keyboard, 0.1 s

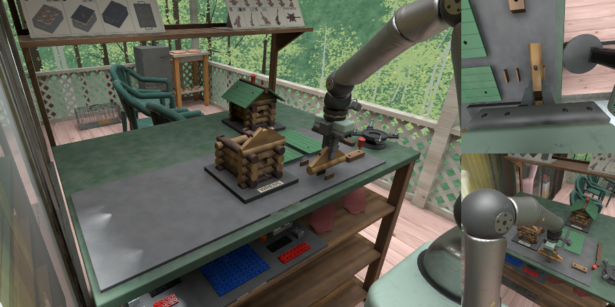R 308 414 831, 0 100 0, 56 0 -83, 14. Camera 504, 0 44 90, 100 0 0

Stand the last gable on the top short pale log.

> a2 r23 w1 x7
